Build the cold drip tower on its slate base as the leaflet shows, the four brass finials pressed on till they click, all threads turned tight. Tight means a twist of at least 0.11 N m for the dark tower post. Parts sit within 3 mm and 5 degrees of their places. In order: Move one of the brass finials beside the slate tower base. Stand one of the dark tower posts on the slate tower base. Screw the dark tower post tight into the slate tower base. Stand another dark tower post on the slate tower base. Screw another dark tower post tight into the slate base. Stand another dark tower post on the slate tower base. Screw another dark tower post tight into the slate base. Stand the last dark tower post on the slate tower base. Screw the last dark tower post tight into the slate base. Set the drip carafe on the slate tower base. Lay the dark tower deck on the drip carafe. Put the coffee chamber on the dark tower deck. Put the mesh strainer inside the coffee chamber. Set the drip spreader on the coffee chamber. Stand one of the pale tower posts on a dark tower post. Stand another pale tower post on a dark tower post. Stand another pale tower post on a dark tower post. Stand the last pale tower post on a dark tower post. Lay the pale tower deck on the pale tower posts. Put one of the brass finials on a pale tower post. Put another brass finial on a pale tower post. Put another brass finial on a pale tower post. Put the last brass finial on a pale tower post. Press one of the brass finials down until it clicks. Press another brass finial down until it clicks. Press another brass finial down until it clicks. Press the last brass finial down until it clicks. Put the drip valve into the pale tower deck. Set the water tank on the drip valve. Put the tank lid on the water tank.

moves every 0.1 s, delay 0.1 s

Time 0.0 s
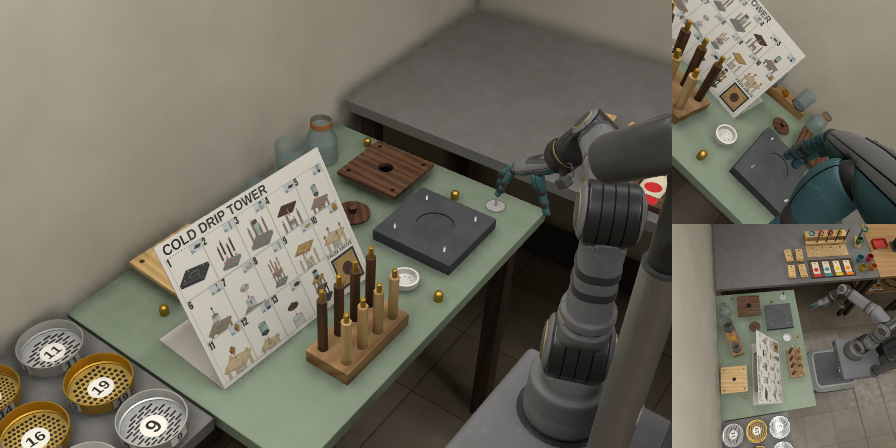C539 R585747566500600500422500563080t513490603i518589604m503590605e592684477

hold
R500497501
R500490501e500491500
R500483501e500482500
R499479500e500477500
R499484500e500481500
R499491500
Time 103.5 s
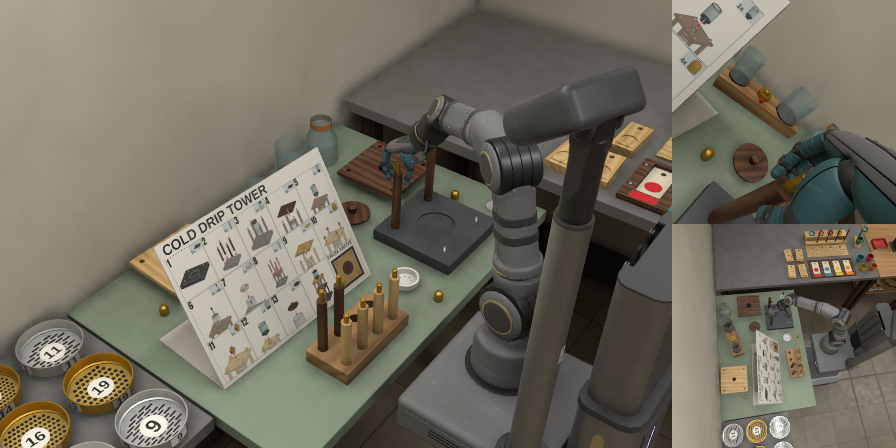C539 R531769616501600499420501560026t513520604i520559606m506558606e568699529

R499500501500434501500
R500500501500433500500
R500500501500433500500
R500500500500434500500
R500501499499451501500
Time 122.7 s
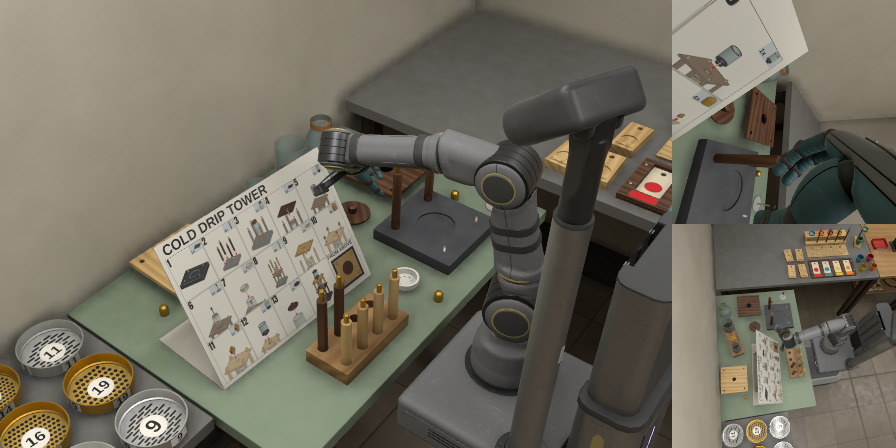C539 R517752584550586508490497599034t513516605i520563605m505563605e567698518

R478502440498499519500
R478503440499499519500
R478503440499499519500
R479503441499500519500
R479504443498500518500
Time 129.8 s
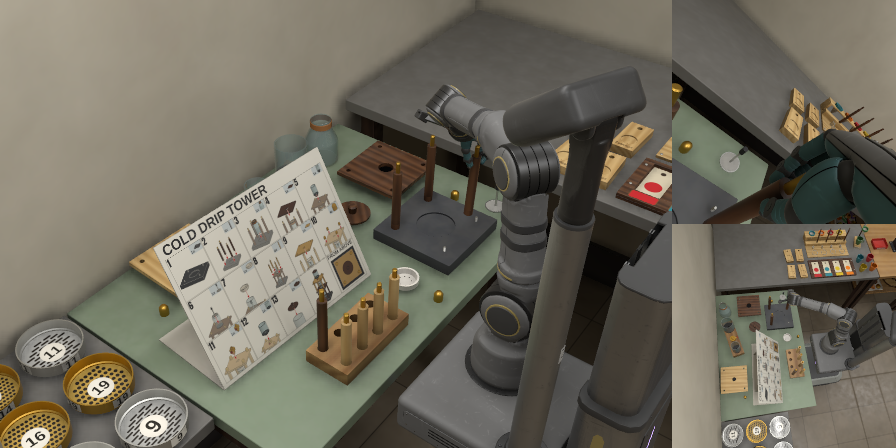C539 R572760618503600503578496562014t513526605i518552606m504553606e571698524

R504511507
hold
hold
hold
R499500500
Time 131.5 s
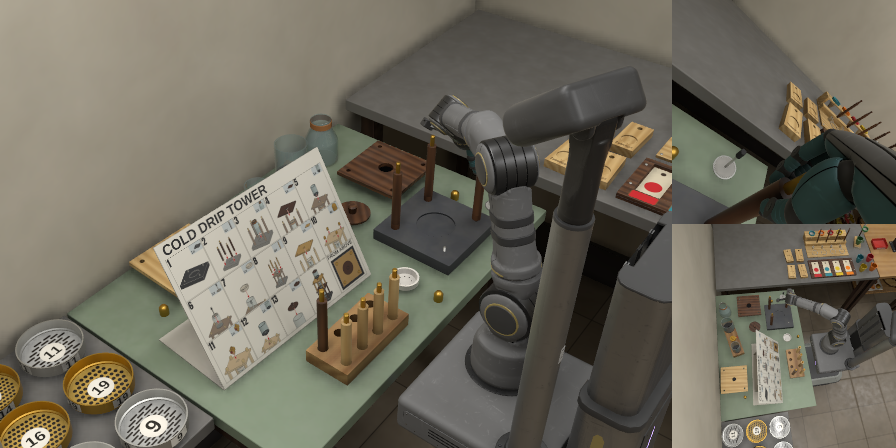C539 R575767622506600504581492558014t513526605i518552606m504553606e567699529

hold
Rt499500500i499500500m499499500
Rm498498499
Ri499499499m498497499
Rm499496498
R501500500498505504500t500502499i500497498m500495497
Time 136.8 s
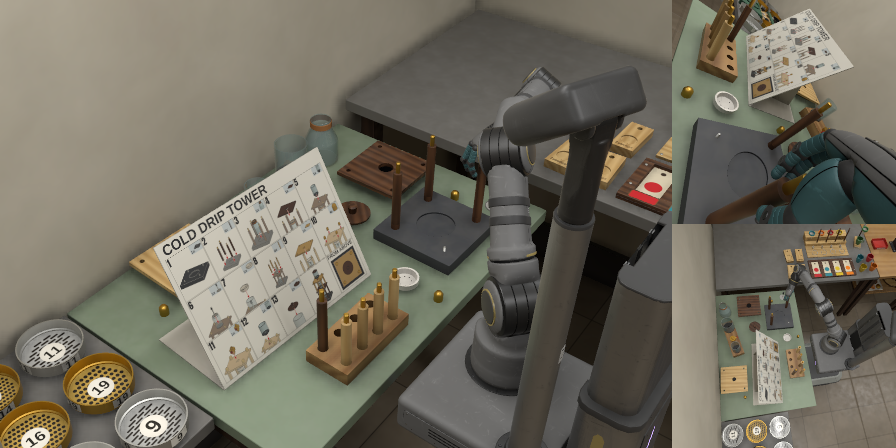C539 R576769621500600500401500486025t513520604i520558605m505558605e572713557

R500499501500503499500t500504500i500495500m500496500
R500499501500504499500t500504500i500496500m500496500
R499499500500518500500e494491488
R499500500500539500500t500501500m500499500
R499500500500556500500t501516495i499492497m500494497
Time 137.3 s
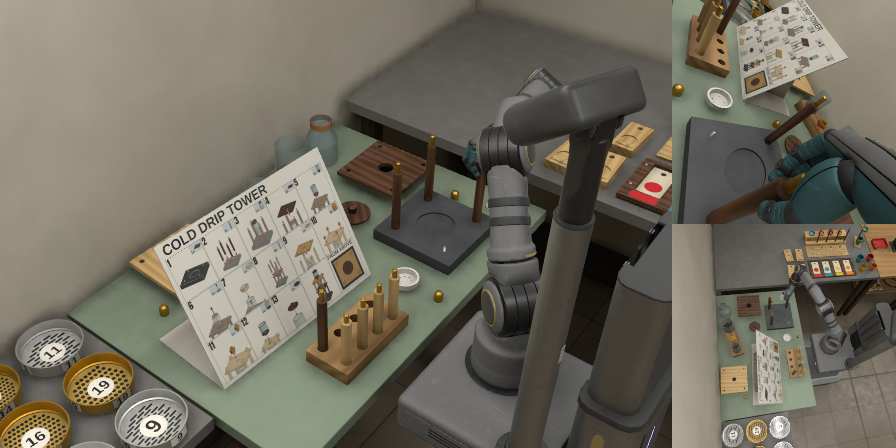C539 R576769622500600500400500499016t513524605i520552606m505553605e572712555

R500499499500564500500t503527488i498486494m499489494
R500499499500566500500t505530486i497485494m499488494
R500499499500566500500t506531485i497484493m499487494
R499499500500560500500t506530486
R499499500500552499500t506527488i498485494
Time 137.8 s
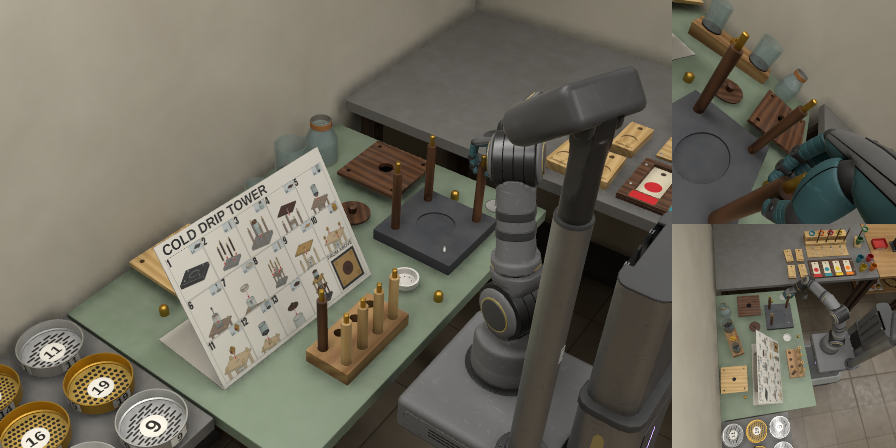C539 R576769621500600499442501582011t511527604i520551605m504551604e571700533

R499500500500545499500t505523490i497487495m500489495
R499499501501543499500t505518494i497490497m501492497
R499499501501542499500t505514495i497491497m501493497
R499499501500542499500t504512496i498492497m501495498
R499499501500546499500t504508498i498493498m500496499
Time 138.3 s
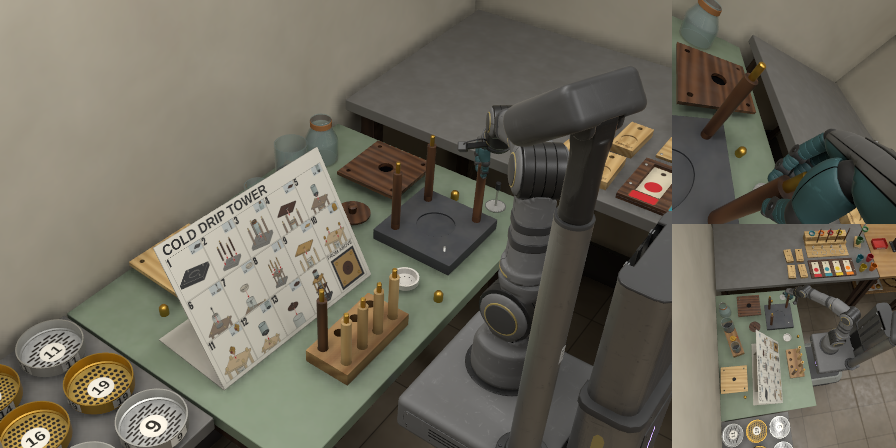C539 R576769621500600499508501600012t512527604i520552605m505552605e578697521

R499499501500554499500t503507498m500496499
R500499501500562498500t503510497i498492497m500495498
R500499501500566498500t503512496i499490497m500494497
R500499501500567498500t503514495m500493497
R500499501500566498500t503517494i498489496m500493497
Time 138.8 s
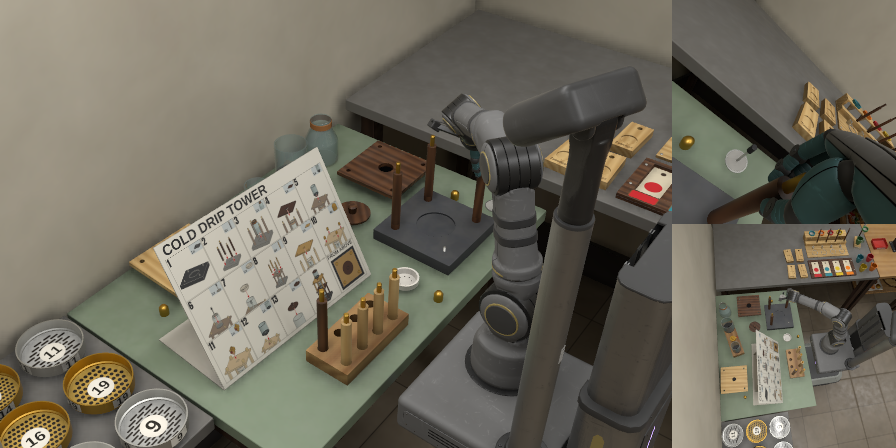C539 R576769621499600499581501558013t513526604i520552605m505551604e568699528

R500499501500566499500t503518494m500492497
R500499501500566499500t503517494m500493497
R500499501500566499500
R500499501500566499500
R500499500499553500500t503515495i498491497m499494498
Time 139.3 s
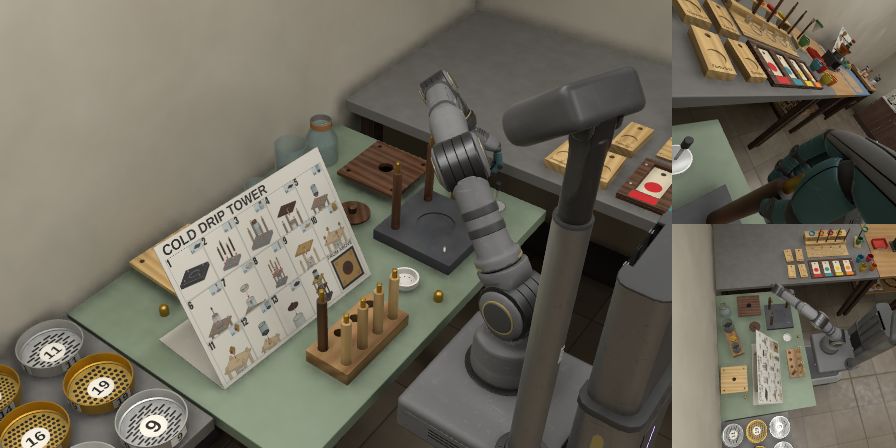C539 R576769622500600500593500462012t513526604i520551605m506551605e552713548

R500499500499532500500
hold
Rt503514496
Rt503513496m500495498
Ri499491497
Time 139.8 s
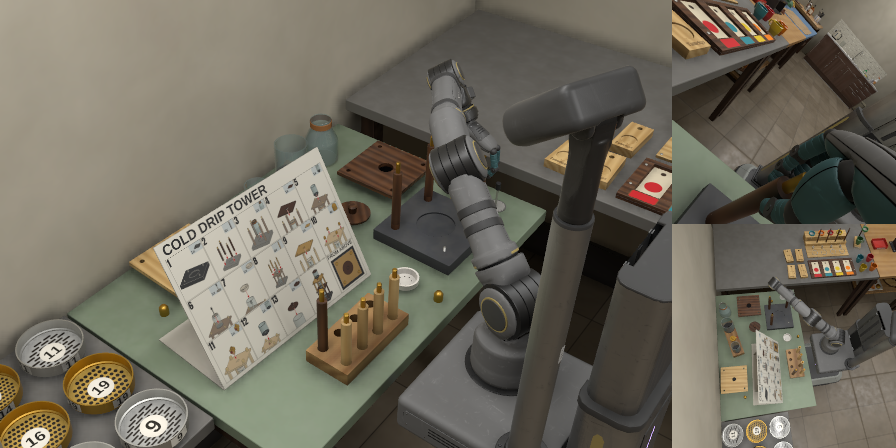C539 R576769622500600500572499430012t513526604i520551605m504551605e552722560

Rt502512496i499492497
Rm501496498
R501498500
hold
Rt502514495i498491497m500495497
Rt502515495m499494497
hold
Rt502517494i498490496
Rt502513496i498492498m500495498
R501498500500499500500t501504499i499497499m500498499
R501498500500494500500t500499500i500501500m500501500
R501498500500475500500t500499500i500502500m500502500
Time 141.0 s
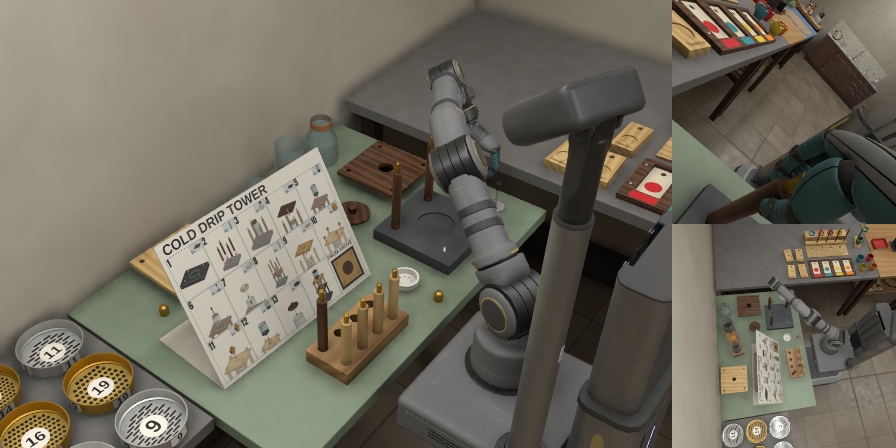C539 R576769622500600500572499431013t513526604i520551605m505551604e553722560

R500498500500455500500t500499500i500503500m500502500
R499499500500440501500t500498500i500503500m500503500
R500500499500435500500t500496500i500504500m500504500
R500500500500434500500
R499500500500434500500
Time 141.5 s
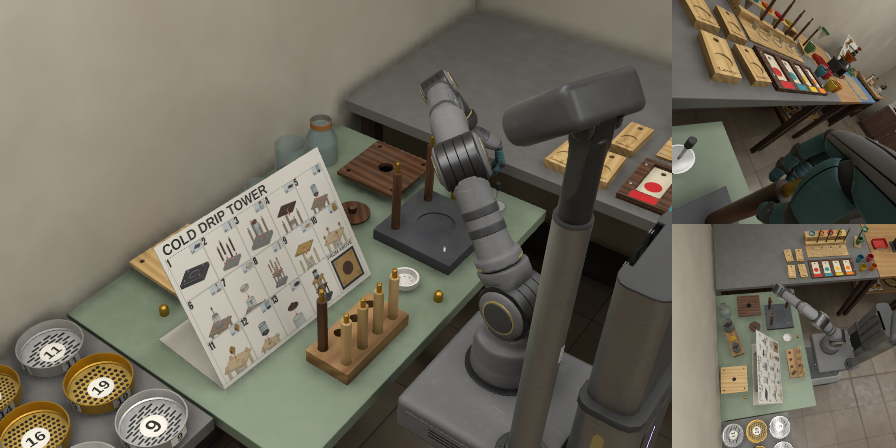C539 R577769622500600500599500487020t513522604i520555605m505555605e552710545

R499500500500434500500t500500499i500502500
R499500500500434501500t500501500i500502500m501501500
R499500500500435501500t499500500
R499500500500437501500m501501501
R499500500500444500500
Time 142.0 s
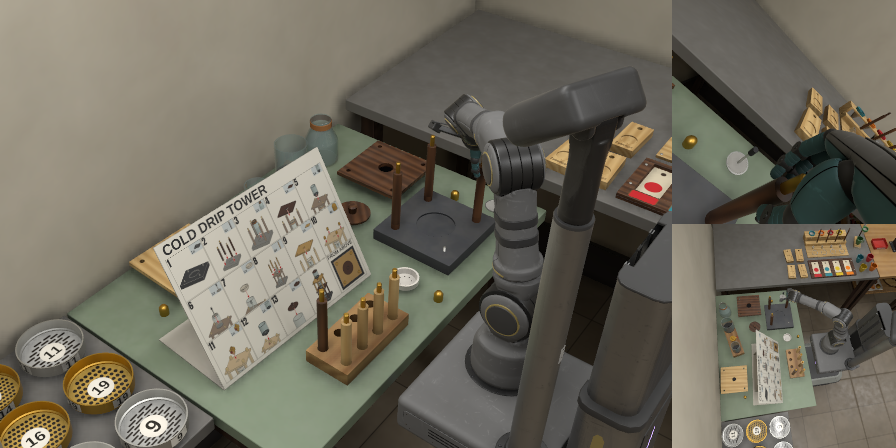C539 R576769621500600499563501577025t513520604i520558605m505557605e571698526

R500499501501451500500
R501499501501456500500
R501500501500457500500
R501500501500457500500
R499499502500457500500
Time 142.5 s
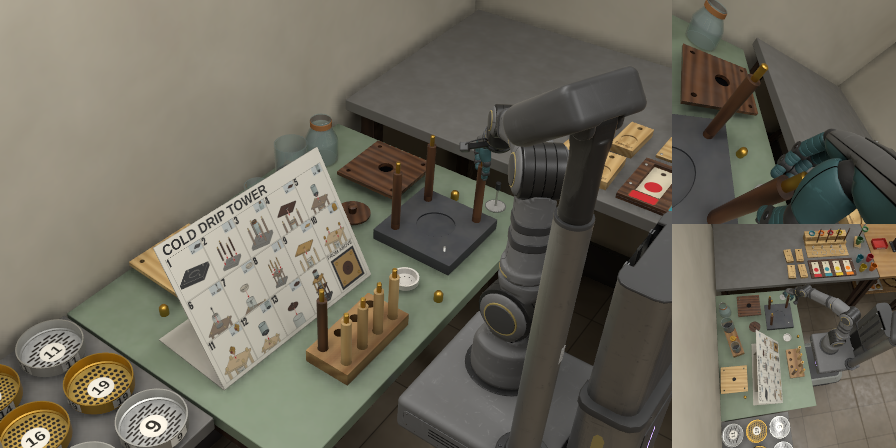C539 R577769621500600499492501600026t512520604i520559605m506558606e578698521

R498498502501451501500
R498498502501443501500
R499499502501436501500
R499500501501434501500
R499501500500433501500
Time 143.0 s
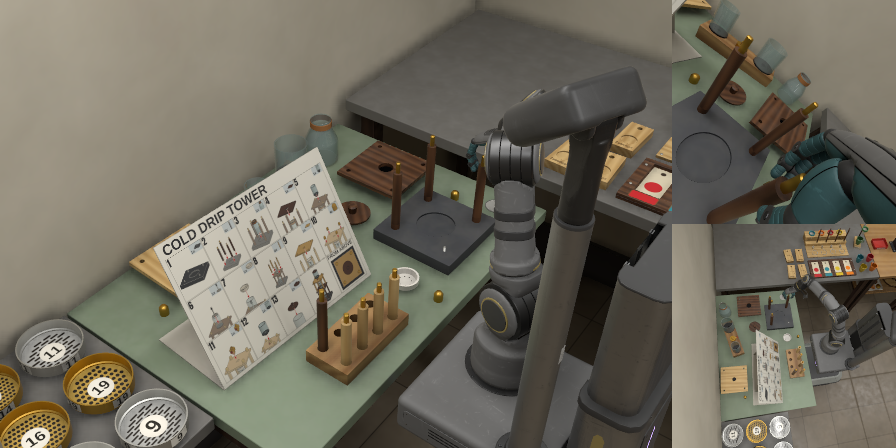C539 R577768621501600499425501566026t512520604i520559605m506558606e570701537

R499501500499434501500
R500501500499450501500
R500500500499472501500
hold
hold
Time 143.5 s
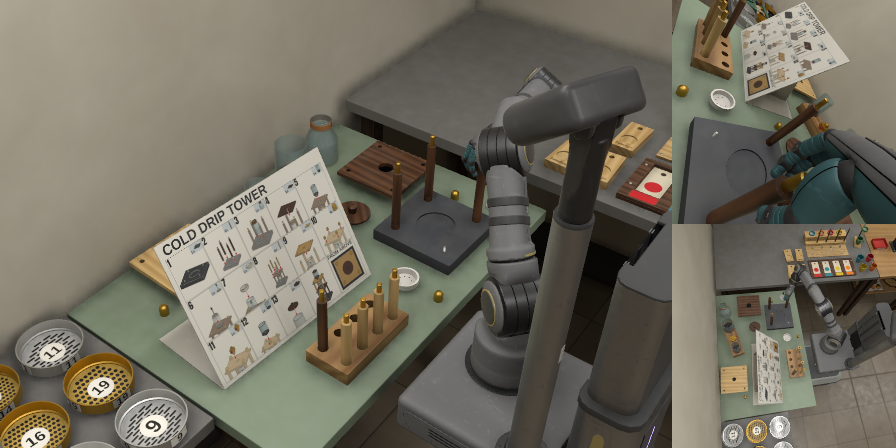C539 R577769622500600500401500488026t512520604i520559605m506558606e572713557

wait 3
R499500500
hold
hold
R499501500501501500500t500504500i500496500m500495500
R499501500501502500500t500505500i500495500m500494500e496499499
Ri500495500m500494500
R499500500500506500500t500504500i500496500
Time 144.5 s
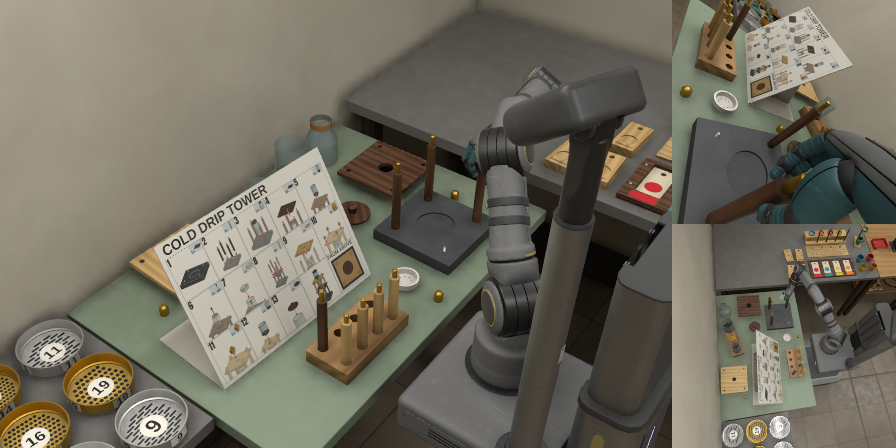C539 R576769622500600500401500487020t512523604i520556605m506555606e571713557

R499500500500524500500t501506498i499496499m499496498
R500500500500545500500t502519493i498491497m499490495
R500499500500560500500t503522492i498490496m499489495
R499499500500565500500t503522491i498489496m500490495
R499499500500566500500t504524490i498488496m500489495
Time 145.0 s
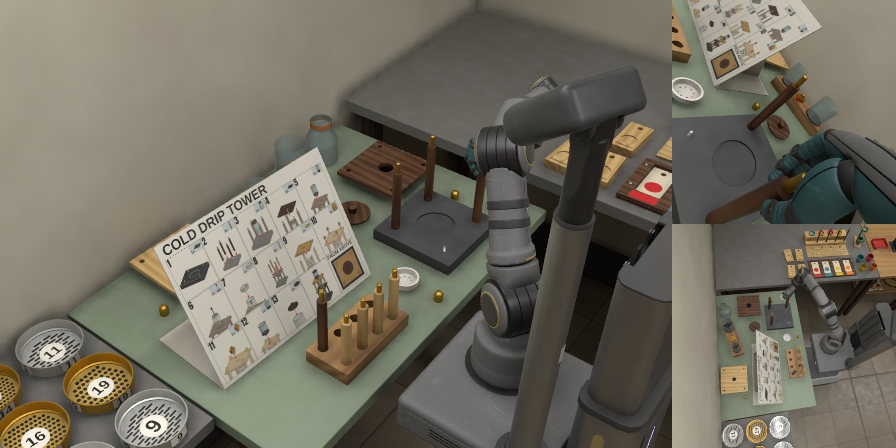C539 R576769622500600500405500531012t512526604i520552605m505551605e570707547

R499499499500565500500t504526489i498488495m499488494
R499499499500557500500
R499500499500549500500t505523491i498489496m499489495
R499500500500543500500t505518493i498492497m500491496
R499499501500541499500t505515495i498492498m501492497
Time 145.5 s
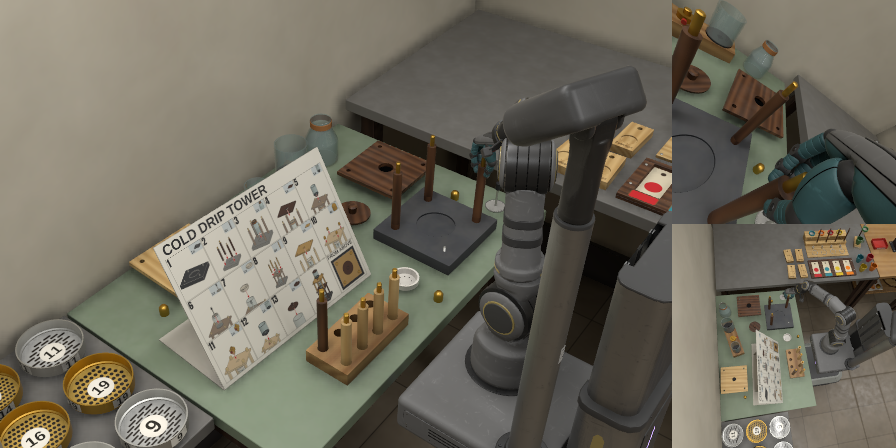C539 R576769621500600499467501594011t510528603i520552605m504551605e575698525

R499499501500541499500t504513496i498493498m501493497
R499499501501541499500t504511496
R499499501501546499500t503510496m500494497
R499499502500553499500t503510497i499493498
R499499502500560499500t503513496i499492497m500493497
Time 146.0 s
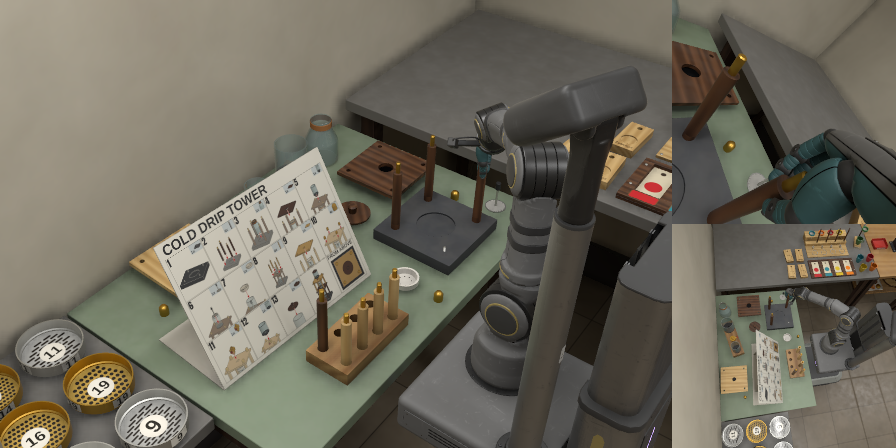C539 R576769621499600500529500596012t512527603i520553605m505551605e577697521

R500498502500564499500t504518493i498490496m500491496
R500498501500566498500t504520492i498490496m500491496e448518537
R500498501500566499500
R499498501500566499500t505521492i498490496m500491496
R500498501500566499500
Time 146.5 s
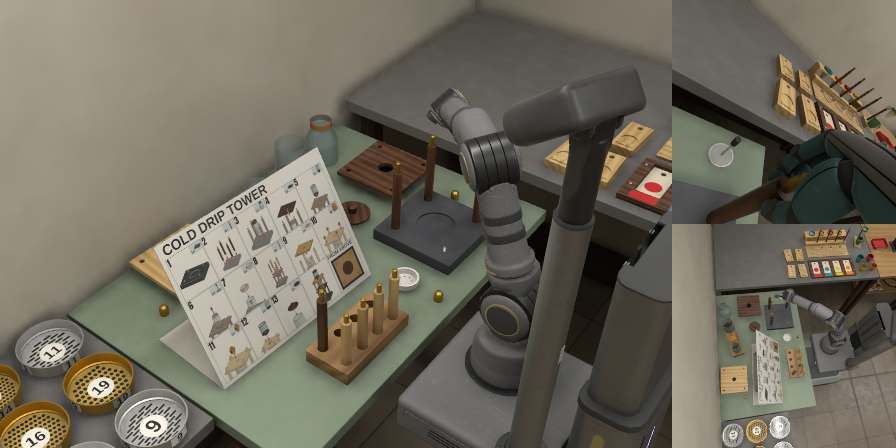C539 R576769621499600500595501532012t511527604i520552605m505551605e559703535

R500498501500566499500t505520492
R500498501500566499500t504519493i498491497
R500499501499554500500t504518493m500492496
R500499501499533500500t504517494
Rt504516494i499492497
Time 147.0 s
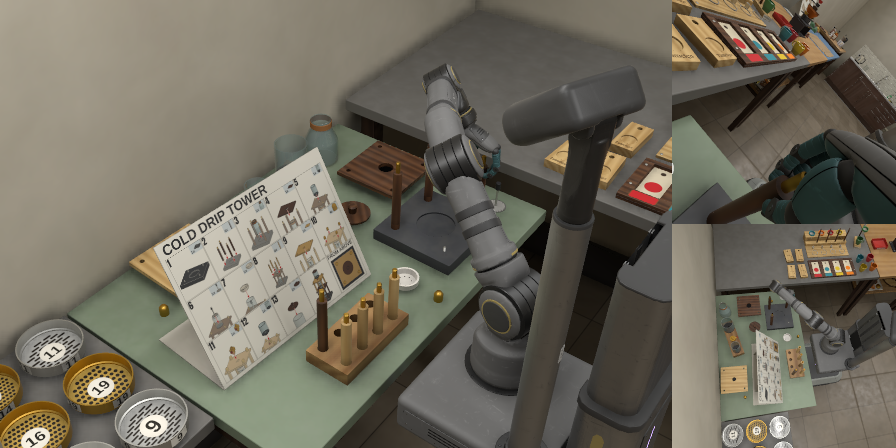C539 R576769621500600501579500439012t511527604i520552605m505551605e550720557

Rt504515495m499492497
hold
hold
R501499500500499500500t502508498i499496499m500496499
R501499500500494500500t500501500i500500501m501500500
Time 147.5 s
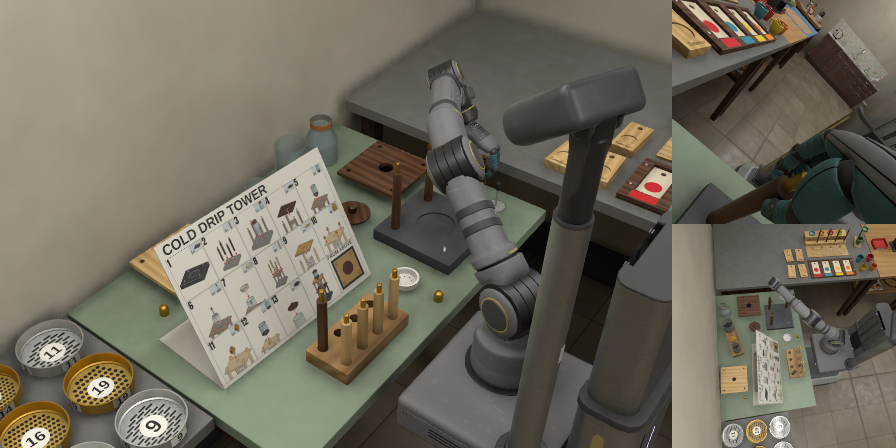C539 R576769622500600500572500431012t511527604i520552605m504551605e551722560

R501498500500475500500t500499500i500501500m501502500
R501499501500455500500t500499500i500502500m501502500
R500499500500440500500t500499499i500502499m500502499
R500499500500435500500t500498500i500503500m500503500
R499499500500434500500t500497500i500503500m500504500
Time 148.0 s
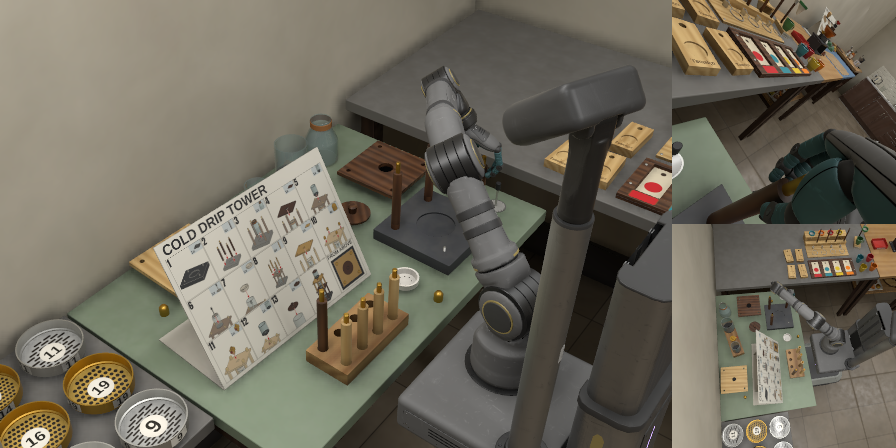C539 R577769622500600500595500468017t511524604i520554605m505553605e550714550

R500500500500434500500t500497500m500503500
R499501500500434500500t500498500m500502500
R499501500500434500500t501499500i500501500m500502500
R499500500500436500500i500501500
R499500500500438500500i500502500
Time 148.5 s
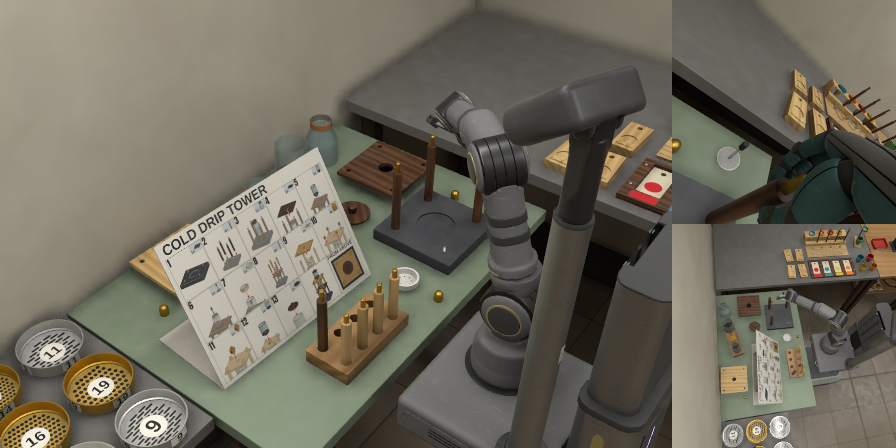C539 R576769622500600500577500563024t511521604i520557605m505557605e566699528

R499500500500444500500
R500500501501451500500
R501499501501457500500
R501499501500459500500
R500499501500459500500
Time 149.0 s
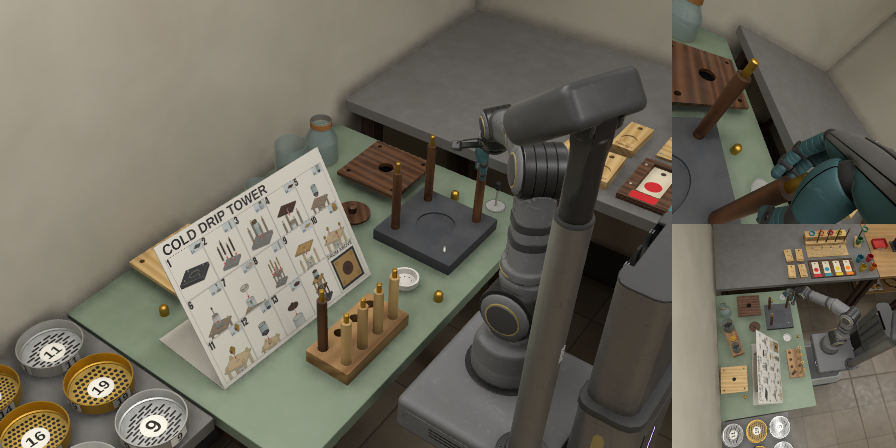C539 R576769621500600500506500600025t512520604i520559605m505558605e578697521

R499499501500458500500
R499499502501453500500
R499499502501445500500
R498499502501438501500
R498499502500434501500
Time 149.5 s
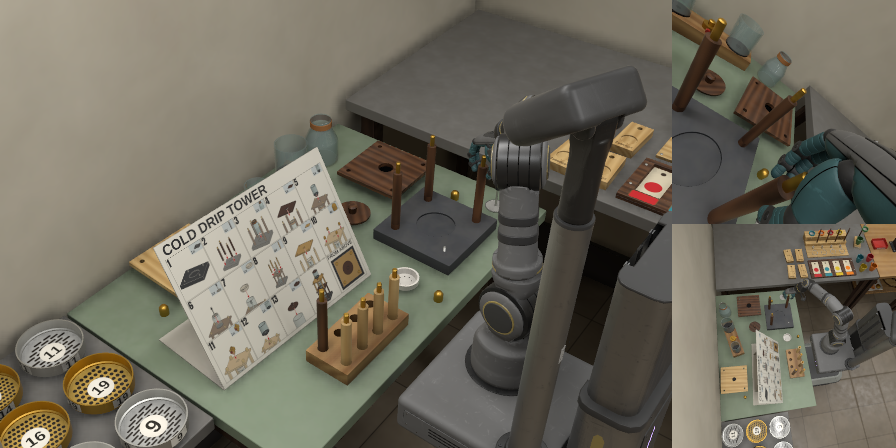C539 R576769621501600499442501581025t512520604i520559605m505558605e571699531

R499500501500433501500
R500501500500433500500
R500501499499446501500
R499500499499468501500
R499500499
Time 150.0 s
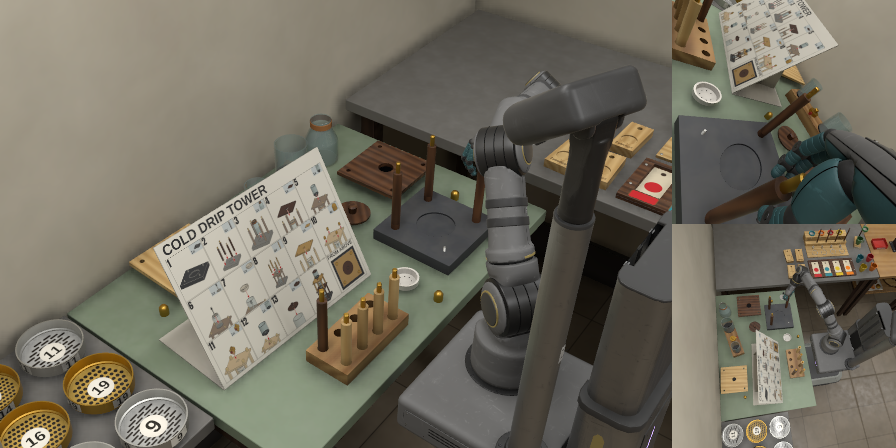C539 R576769622501600501400501497025t512520604i520559605m505558605e570712555

hold
R500500500500500500500
hold
hold
R499499500500501500500t501504500i500496500m500495500
R499499500500502500500
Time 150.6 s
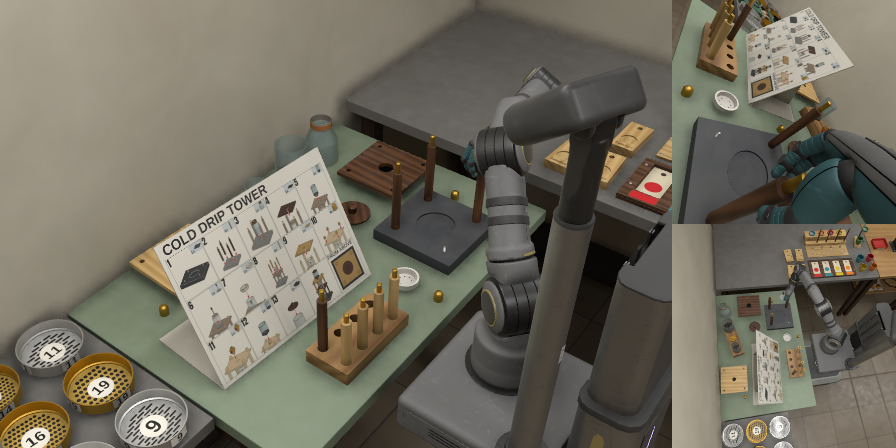C539 R576769622500600500401500486025t512521604i520559605m505558605e571714557

R499499500500503500500i500496500m500495500
R500500500500506500500t500503501i500496501m500496500e496498497
R500500500500524499500i500496500
R500500500500544499500t500499500i500499500m500499500
R499499500500560500500t502515494i498493497m500492496
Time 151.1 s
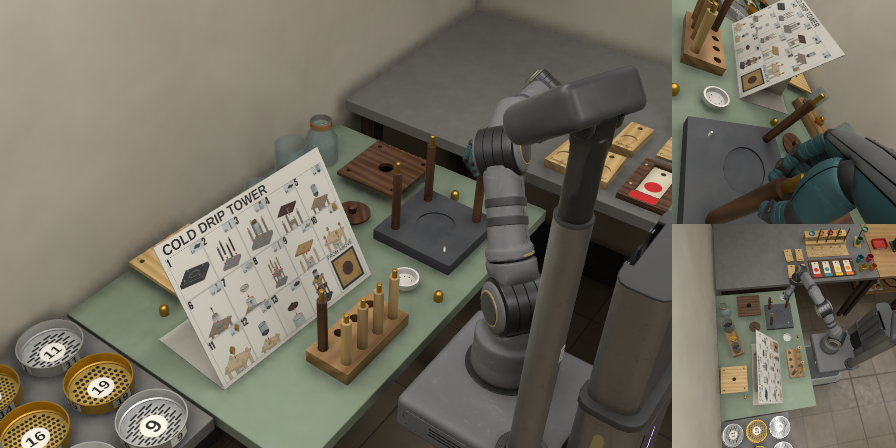C539 R576769622501600500400501503016t512524605i520553606m505552606e570712556

R500499500501565500500t503526488i498488495m499487493
R500499500500566500500t504527488i498488495
R500499499500564500500t504528487i498487495m499487493
R499499499500557500500t505529486i497486494m500486493
R499499500501548500500t505527487i497487495
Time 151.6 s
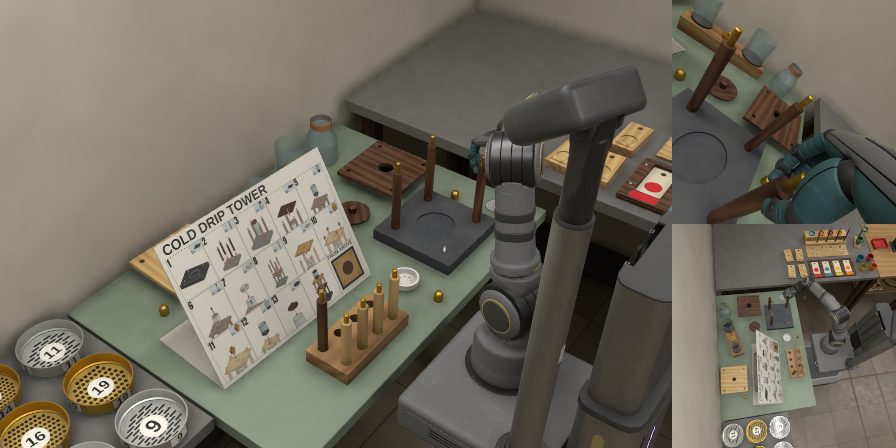C539 R577769621500600499447501585011t512527603i520552605m505551604e570700532

R499500500501542500500t504524489i498488495m500487494
R498499500500540500500t504522491i498489496m499489495
R498499500500540500500t504519493i498491497m498490496
R498499501500540499500t504517494m498491496
R498499501500545499500t504515495i498492498
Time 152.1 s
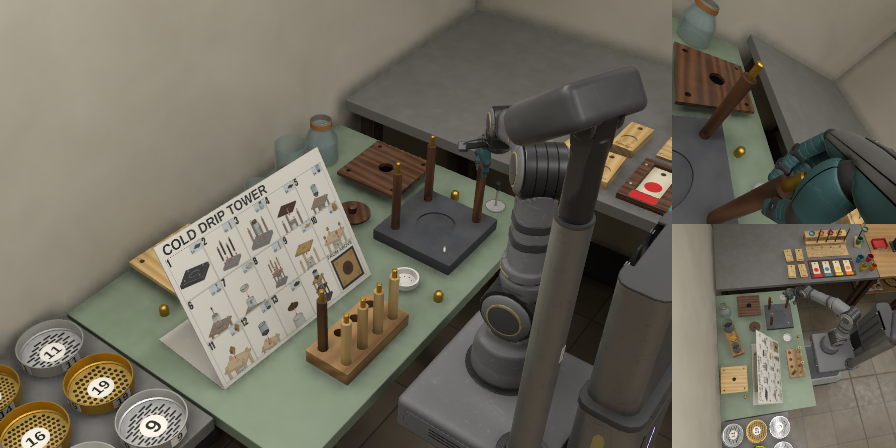C539 R577769621499600500503500600012t512527603i521552605m506551605e578697521

R499499502500554499500t504514495i498492498m500492497
R500499502500562499500
R500498502500566498500t504515495
R500498501500566498500e444520537
R500499501500566499500
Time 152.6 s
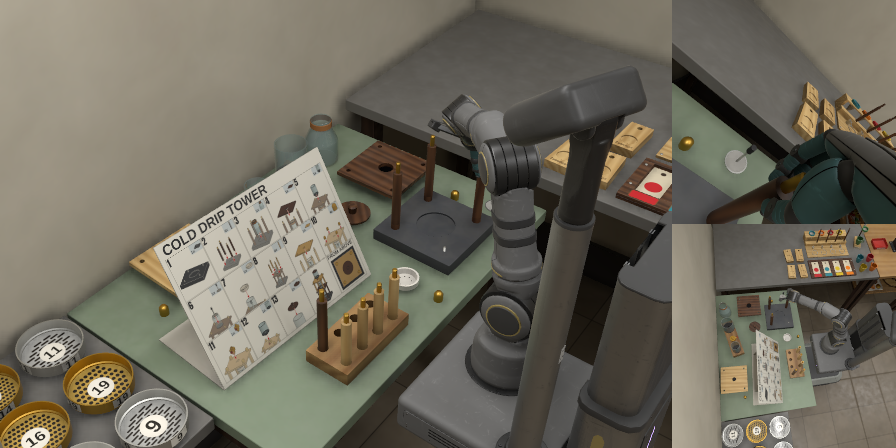C539 R576769621499600500581501558012t512526604i520552605m505550605e567699528

R500499501500566499500
R500499501500566499500i499493497m500494497
R500499501499566499500t503515495
R500499501499566500500i499494498m500495497
R500499501499554500500m500494497
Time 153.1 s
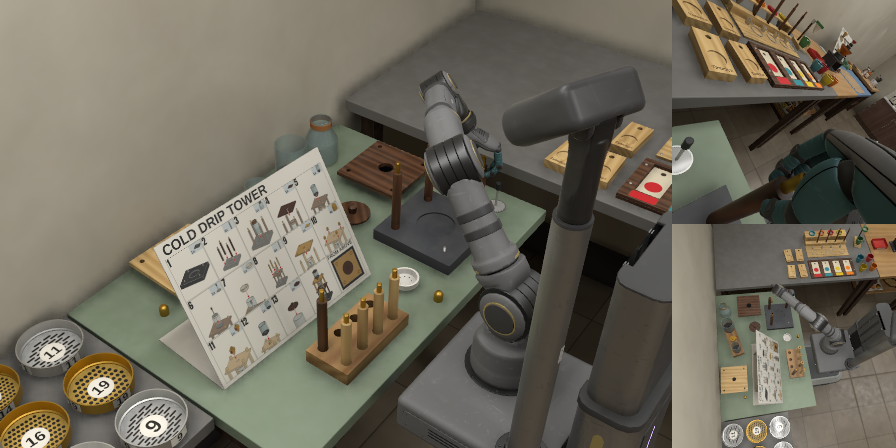C539 R576769621500600501593500463012t512526604i520552605m505550605e549713548

R500499501499533500500t503517494i499492498m500493497
Rt503518493i499491497m500492496
Rt504519493m500491496
Rt504520493i498489497m500489496
Rt504519493
R501499500500499500500t502510497i499495498m500495498
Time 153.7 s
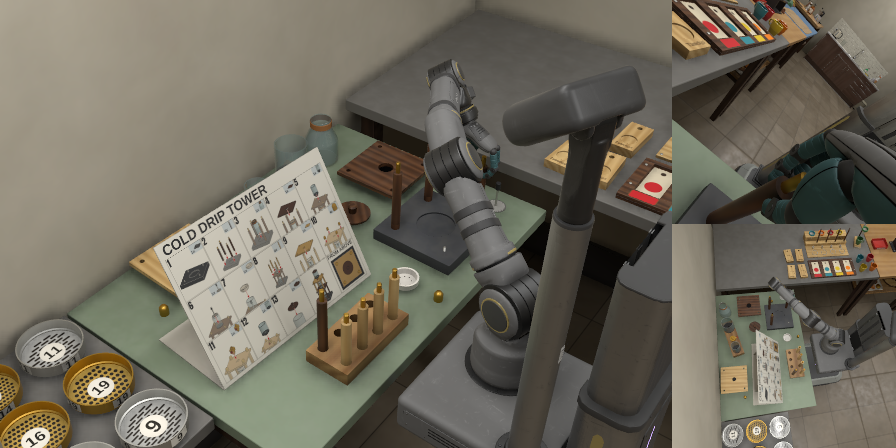C539 R576769622500600500572500430012t512527604i520552605m505551605e550723560

R501499500500498500500t500500499i500500499m500500499
R501499500500485500500t500499500i500501500m500502500
R501499501499464500500t500499500i500502500m500502500
R500499500499445500500t500499500i500503500m500503500
R500499500499435500500t500499500i500503500m500503500
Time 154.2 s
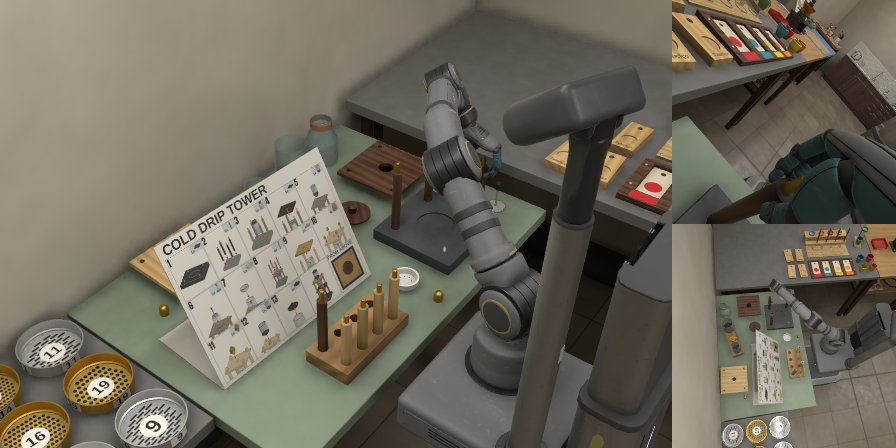C539 R577769622500600500587500450017t511524604i520553605m505553605e549720556

R500499499500432500500t500497500i500504500m500504500
R500500500500432500500
R499500500500432500500m500501500
R499501501500433500500m500501500
R499500500500435500500t501499500i500501500m500501500
